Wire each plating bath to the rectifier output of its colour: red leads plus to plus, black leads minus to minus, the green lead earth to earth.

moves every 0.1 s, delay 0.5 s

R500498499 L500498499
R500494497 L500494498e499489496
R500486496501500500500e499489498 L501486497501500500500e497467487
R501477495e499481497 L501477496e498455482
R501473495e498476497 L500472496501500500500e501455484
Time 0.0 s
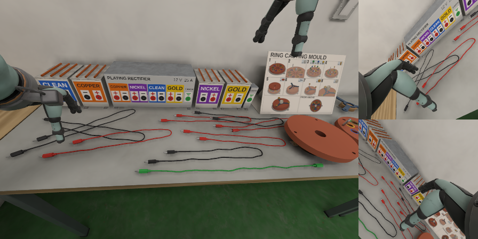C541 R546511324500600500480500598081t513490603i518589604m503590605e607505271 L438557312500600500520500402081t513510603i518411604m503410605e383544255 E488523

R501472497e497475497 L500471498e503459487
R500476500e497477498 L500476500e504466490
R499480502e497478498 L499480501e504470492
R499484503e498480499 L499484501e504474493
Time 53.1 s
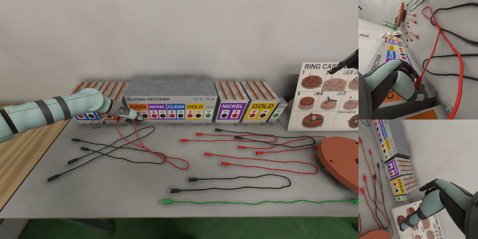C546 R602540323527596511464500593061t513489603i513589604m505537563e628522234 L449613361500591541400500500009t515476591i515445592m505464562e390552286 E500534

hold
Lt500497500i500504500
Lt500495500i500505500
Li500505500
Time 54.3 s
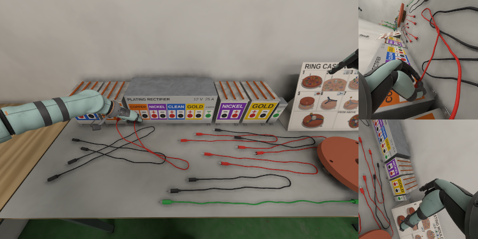C546 R602540323527596511464500593061t513489603i513589604m505537563e628522234 L449614359500591541400500500000t515469591i516454592m505463563e389551285 E500534

Lt503480486i505519484m500500497
Lt503483490i504517488
Lt502487492i503514491m500500497
Lt502485491i503515490
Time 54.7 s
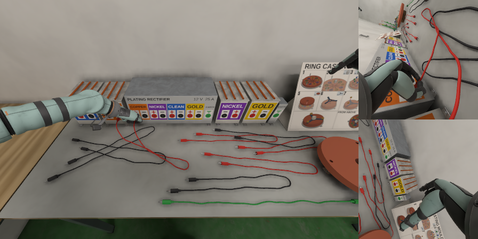C546 R602540323527596511464500593061t513489603i513589604m505537563e628522234 L449614359500591541400500500000t515468590i516455591m505463561e389551285 E500534

Lt502484490i504516488m500500497
Lt502486492i503514490
L499498501t502483490i503517488m500500498
L499497503t503480487i505519485m500499498
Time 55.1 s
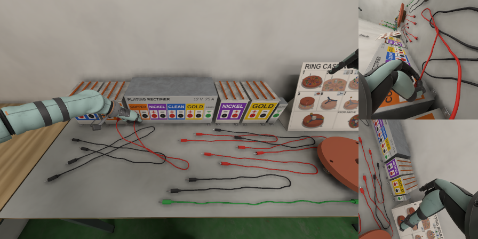C546 R602540323527596511464500593061t513489603i513589604m505537563e628522234 L450614359500591541400500500000t515467590i516456591m506463557e389551285 E500534

L499498505500500500500t503477484i505521482
L499499507t504475481i506523479
L499499508t505474479i507525476
L499499509t505473477i507525474
L499499510
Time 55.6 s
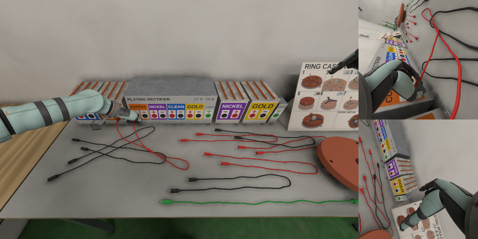C546 R602540323527596511464500593061t513489603i513589604m505537563e628522234 L449614360500591541400500500000t515468590i516456592m506463554e389551285 E500534

L499499508t504474478
L499498507
hold
hold
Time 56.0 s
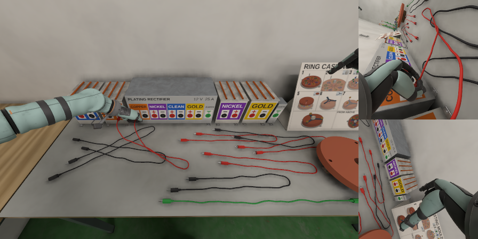C546 R602540323527596511464500593061t513489603i513589604m505537563e628522235 L450614362500591540400500501000t516467589i516455591m506462553e390552287 E500534

L499498503t504474479i507526475
L499498500t502479485i505521482m500500502
Lt500492496i502508494m500500505
Lt498506502i499494500m500501509
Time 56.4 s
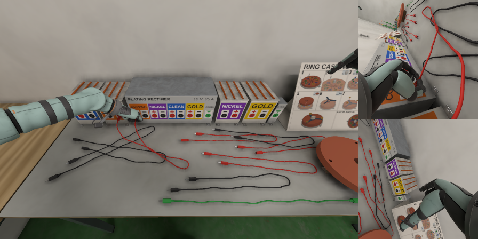C546 R602540323527596511464500593061t513489603i513589604m505537563e628522236 L450614363500591541400500501000t517466588i516455591m506462553e391553288 E500534

Lt498509502i499490500
Lt498510502i499490500
Li499491501
Lt500502500i499496501m500500501
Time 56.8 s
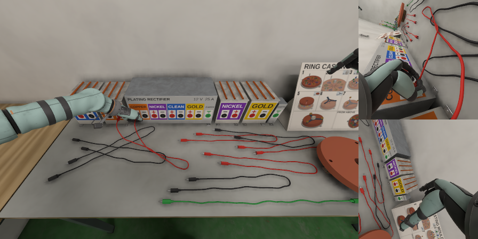C546 R602540323527596510464500593061t513489603i513589604m505537563e628522235 L450614362500591541400500500000t516467589i516455591m506462553e391553286 E500534

Lt500499500i500500501
Li500502501
L499498497i500502500
hold
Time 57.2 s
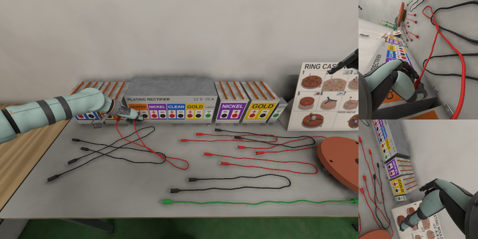C546 R602540323527596511464500593061t513489603i513589604m505537563e628522234 L449614362500591541400500500008t514476590i515446591m506463562e391552286 E500534

L499498499
hold
hold
hold
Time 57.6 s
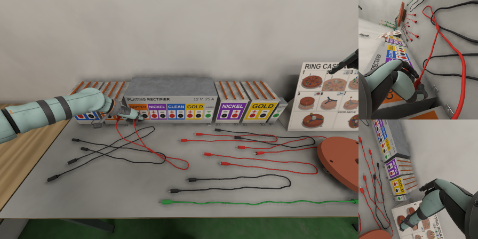C546 R602540323527596511464500593061t513489603i513589604m505537563e628522234 L449614362500591541400500500009t514476591i515445592m506464562e391552286 E500534

L499489493
L498480487500499500500
L493475481500495500500
L485474478500490500500e482473480
L473482482501483500500e483473478
L462491488501476500500
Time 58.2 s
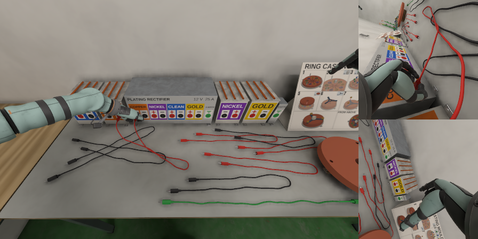C546 R602540323527596511464500593061t513489603i513589604m505537563e628522234 L449613362500591541400500500009t514476591i515445592m506464562e390552286 E500534

L458495490501473500500
L458497491501473500500
L458499492501472501500
L458501492501472501500
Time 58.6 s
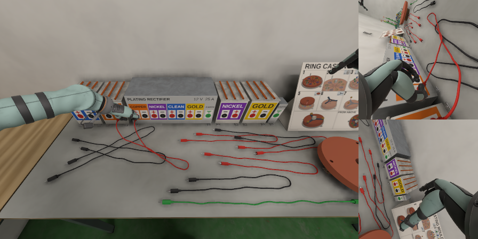C546 R602540323527596511464500593061t513489603i513589604m505537563e628522234 L444603353495591541401499488008t514476591i515445592m506464562e381539276 E500534

L458502491501472501500
L458503491501472501500
L458505492501472501500
L458507493501473501500
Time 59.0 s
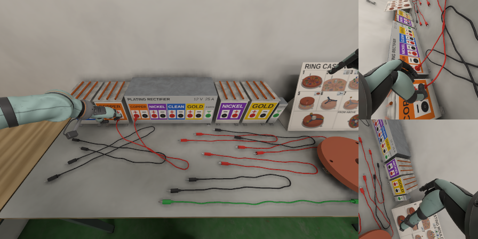C546 R602540323527596511464500593061t513489603i513589604m505537563e628522234 L427602350481590538411500454008t514475591i515445592m506464562e377534268 E500534

L459510492500473502500
L463513493500475502500
L474515495500483501500
L487515496500491500500
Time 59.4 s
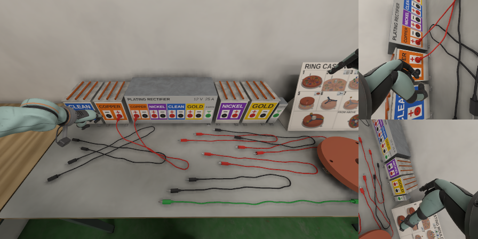C546 R602540323527596511464500593061t513489603i513589604m505537563e628522234 L408603346465589528438500421008t514475591i515445592m506464562e372533259 E500534

L495509498
L499502499500499501500
L501499499
hold
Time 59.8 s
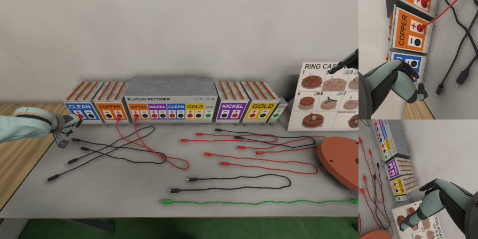C546 R602540323527596511464500593061t513489603i513589604m505537563e628522234 L389608343455589512474500403008t514475591i515445592m506464562e371535257 E500534

hold
hold
hold
hold
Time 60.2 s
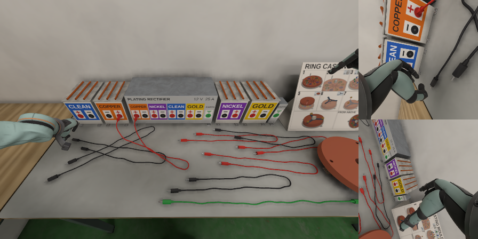C546 R602540323527596511464500593061t513489603i513589604m505537563e628522234 L386613342454588508482500402008t514475591i515445592m506464562e371537258 E500534

L501499500
L501499501
hold
L500498499
hold
L500500499t500504500i500497500
L498508499i500496500
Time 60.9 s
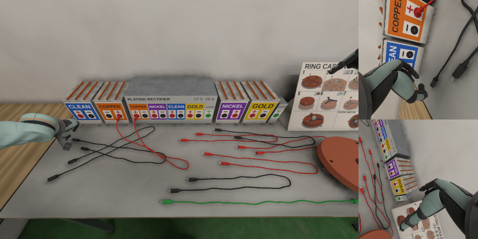C546 R602540323527596511464500593061t513489603i513589604m505537563e628522234 L386613342454588508482499402008t514475591i515445592m506464562e371537258 E500534

L496515500500501500500t500504500
L496517500e502507507
L497515499e502506506
L499512499e502506506
L500510499
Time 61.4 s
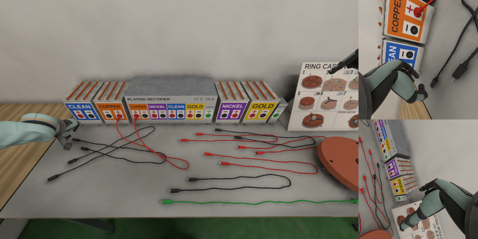C546 R602540323527596511464500593061t513489603i513589604m505537563e628522234 L386614343454588508482500402011t514477591i514444592m506464562e371538259 E500534

L500509499
L500508499
L500505499
hold
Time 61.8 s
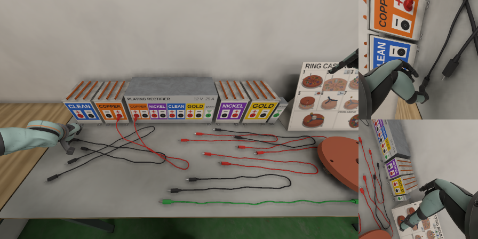C546 R602539323527596511464500593061t513489603i513589604m505537563e628522234 L385621343454588508481499402015t514480591i514441592m506464562e372540260 E500534

hold
hold
Lt500495500i500504500
hold
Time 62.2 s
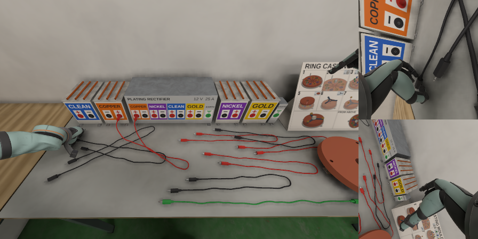C546 R602539323527596511464500593061t513489603i513589604m505537563e628522234 L384625343454588508482500402015t514480590i514442591m506464562e372543262 E500534

hold
Li501504501
L499500498i501504501
Lt501499500i501504501
Lt500498500i500505500
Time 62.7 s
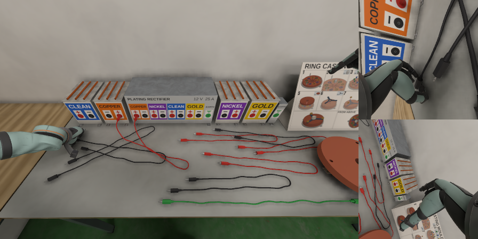C546 R602540323527596511464500593061t513489603i513589604m505537563e628522235 L384625343454588508482500402012t514478590i514443591m506464562e372543263 E500534

Lt500497500i500505500
Lt500497500i500505500
Lt500500499i500502499
Lt501494496i501506496m500500498
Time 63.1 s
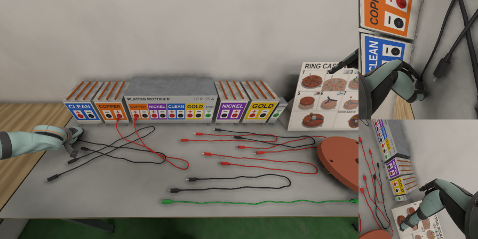C546 R602540323527596511464500593061t513489603i513589604m505537563e628522234 L384625343454588509482500402007t514475590i515447591m506464562e372543262 E500534

Lt502488493i502511493m500500497
Lt502487493i502512493
Lt502487494i502512494m500500497
Li502512494m500500497
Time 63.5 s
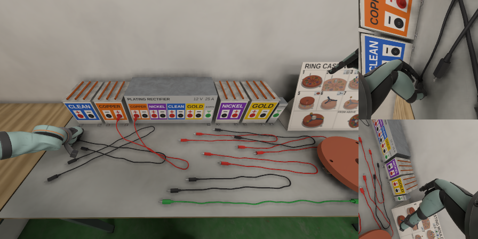C546 R602540323527596511464500593061t513489603i513589604m505537563e628522234 L384625343454588508481500402004t514473591i515450591m506464562e372543262 E500534

hold
Lt502487494i500512494m500500497
hold
hold
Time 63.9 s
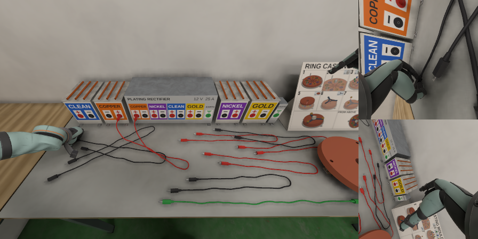C546 R602539323527596511464500593061t513489603i513589604m505537563e628522234 L384625343454588508482500402001t515471589i517452590m506463560e372543262 E500534

Lm500500498
hold
hold
L499488499500501500500t503480488i504518488m500499499
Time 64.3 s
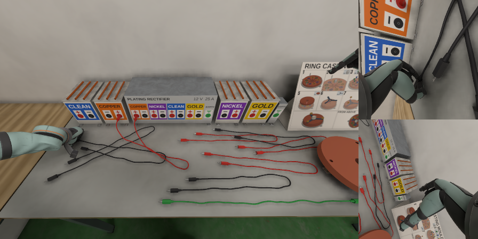C546 R602540323527596511464500593061t513489603i513589604m505537563e628522234 L384625343454588508481500402001t515471589i515452590m506463556e372543262 E500534

L501475499501502500500t504476484i505521484
L507470499502509499500t503479487i505520486m500499499
L514473498502518498500t502483491i504517489m500499498
L519480499503524497500t501488494i503514491
L521489499503527497500t502485492i504516489m500500499
L523494499503529497500t502482490i504518487
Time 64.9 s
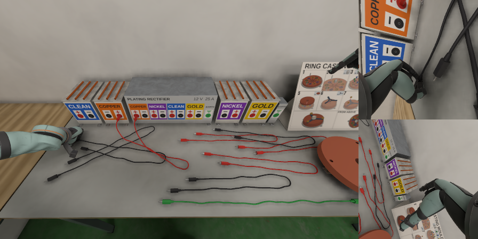C546 R602540323527596510464500593061t513489603i513589604m505537563e628522234 L384624343454588509481499402001t515471589i515452591m506463554e372542261 E500534

L522496499502529496500t502480487i505520484m500500501
L516497499502521496500t503478485i506522482
L513499500502513497500t503476483i506524480e510483515
L511500499500510498500t502479486i505521483e518472525
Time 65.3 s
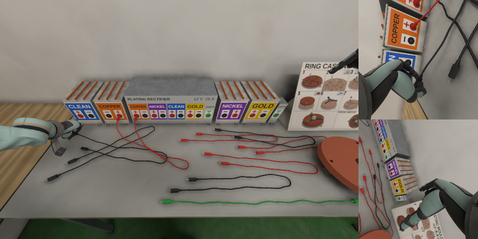C546 R602539323527596511464500593061t513489603i513589604m505537563e628522234 L391613343462589525453504412001t515470590i515452592m506462552e370536254 E500534

L505496500501508499500t501483490i504518487m500500499e518473522
L503496499501508500500t501487493i503515490m500500498e512485514
L505498498500508499500t501489495i503513492m500500499e507494509
L510499498500512498500e507497511
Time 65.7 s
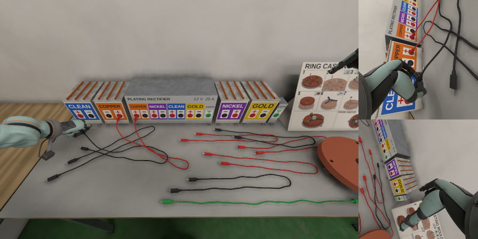C546 R602539323528596511464500593061t513489603i513589604m505537563e628522234 L399611343476589538427509433001t516470589i515452591m506462552e371533255 E500534

L516499499501521497500e510499517
L521499499501527496500e510505520
L522500498500528496500t501487493i503514491m500500501e507513519
L519501498500525496500t501484491i503516489e505515516
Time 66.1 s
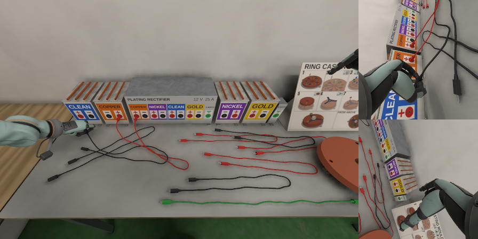C546 R602540323527596510464500593061t513489603i513589604m505537563e628522234 L403611344484589543418512444001t515470590i516452592m506462551e376523262 E500534

L514500499500519497500t502481489i504518487e504514513
L509499499500512498500t502479487i504520484
Lt502482489i504518486
Lt501485492i503515489
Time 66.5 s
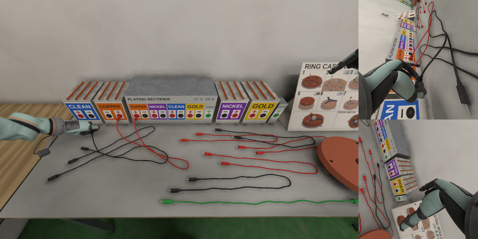C546 R602540323528596511464500593061t513489603i513589604m505537563e628522234 L410611344501589546406516470002t515471590i515452592m506462551e380523268 E500534

Lt501489494i503512492
hold
L500499499
hold
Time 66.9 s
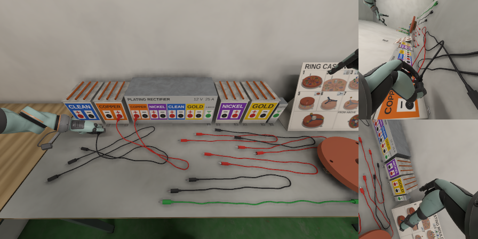C546 R602540323528596511464500593061t513489603i513589604m505537563e628522234 L417612343518589543402520499001t515471590i516452592m506462552e382528273 E500534

L500499503500501500500
Re500500501 L500499513498503500500e508510514
L500500521496504500500e512516520
L500502524496504500500t501487494i503514491e516518523
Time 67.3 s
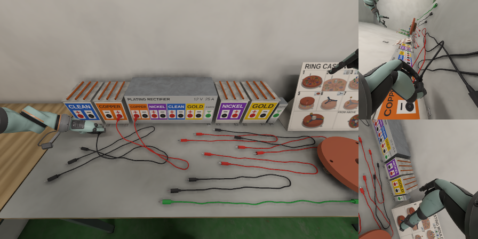C546 R602540323527596511464500593061t513489603i513589604m505537563e628522234 L418612343519589543402521500002t515471590i515452591m506462552e382528273 E500534

L499502523497503500500t502484492i504516489e517518522
L500500517498502500500t502481489i504518486e514515517
L501499511498502500500t502479487i505520484e510513510
L500498508e507511507
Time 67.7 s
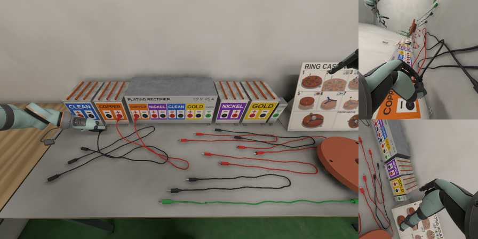C546 R602540323527596511464500593061t513489603i513589604m505537563e628522234 L418612348520590540402521502002t515471590i515452591m506462552e383530276 E500534

L499498507t502483491i504517488e506508505
L500499506t501488494i503513491m500500499
L500499507t501489495
L500498507m500501500
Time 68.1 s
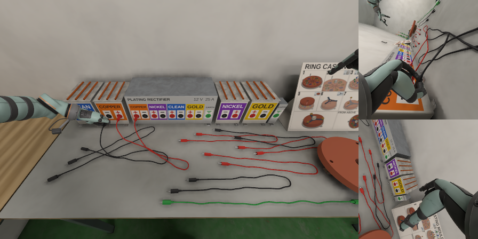C546 R602540323527596511464500593061t513489603i513589604m505537563e628522234 L418613357522592533402521506001t515471590i516452591m506462552e390539285 E500534

L500498505
Lt501487493i503514490m500500501
Lt501484491i504516488
Lt501481489i504518486
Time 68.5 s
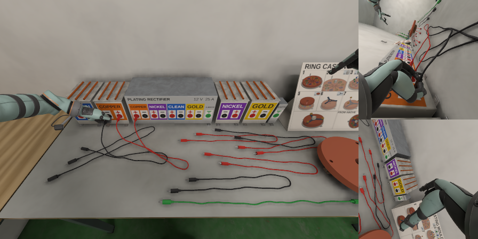C546 R602540323527596511464500593061t513489603i513589604m505537563e628522234 L418613360522592533402521506002t515471590i515452592m506462552e392541287 E500534

Lt502479487i505520484
L499499501t503474481i506524477
L499499504t504472479i507525475
L499499506
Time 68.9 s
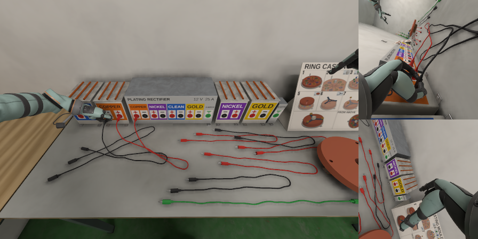C546 R602540323527596511464500593061t513489603i513589604m505537563e628522234 L418613362522592533402521506001t516471590i516452591m506462552e394543289 E500534

L499499505
L499499506t503474480
L498499507
L498499508
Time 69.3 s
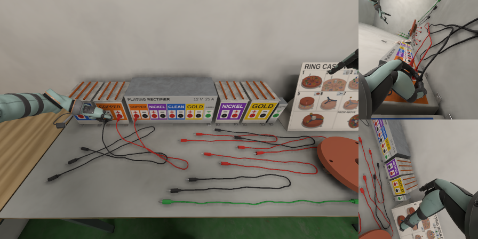C546 R602540323527596511464500593061t513489603i513589604m505537563e628522234 L418613363522592533402521506001t516471590i516452591m506462552e394543289 E500534

L499499509
L499499508
hold
hold
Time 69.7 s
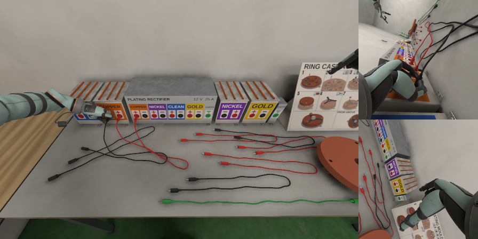C546 R602540323527596511464500593061t513489603i513589604m505537563e628522235 L417614365522592533403521507000t518468589i515451592m506462552e396546292 E500534

hold
L500498502t499486492i504518489
L500498498t500499499i501503499
Lt500501500i500499500
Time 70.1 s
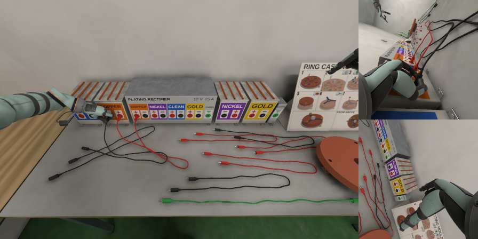C545 R602540323527596511464500593061t513489603i513589604m505537563e628522236 L417614367522592534402521507000t520467587i515450591m506462552e398548293 E500534

L500499499t500501500
Lt500501500i500499499
L500498497t500502500i500499499
L500498494501499500500i500499500
L501497491502497500500i500499500
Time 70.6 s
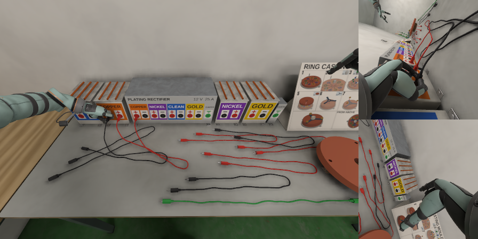C546 R602540323527596511464500593061t513489603i513589604m505537563e628522235 L417614366522591534402521506000t520468588i515450592m506462552e397546292 E500534

L501497489502497500500
L500496489502497500500
L500497490503497500500
L501498491503497500500t497501501m500501504
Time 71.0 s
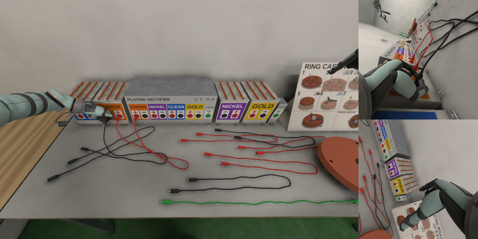C546 R602540323527596511464500593061t513489603i513589604m505537563e628522234 L417614365522592534402521506003t521470588i515447592m506462552e396546290 E500534

L501498494t496502502m500501505
Lt495503502m500500505
Lm500500505
L500498499t498502501m500500505
